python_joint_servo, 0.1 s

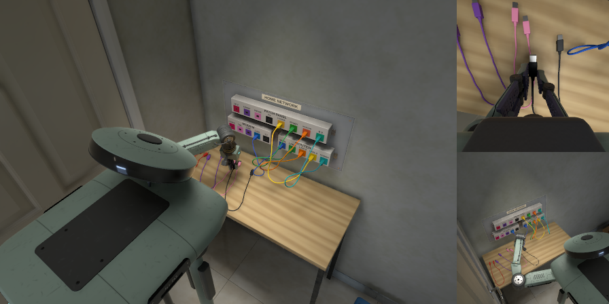R joints -78 92 81 114 -85 -89 -49, 701 177 95, 24 6 -97, 23 -97 0, 15. Torso joints 586. Base. Camera -167 -499 1123, 59 48 -65, 59 -81 -6
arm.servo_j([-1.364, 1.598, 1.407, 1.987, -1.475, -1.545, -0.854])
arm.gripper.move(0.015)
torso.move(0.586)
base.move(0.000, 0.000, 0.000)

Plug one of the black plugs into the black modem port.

arm.servo_j([-1.422, 1.621, 1.303, 2.021, -1.573, -1.573, -0.695])
arm.gripper.move(0.000)
torso.move(0.588)
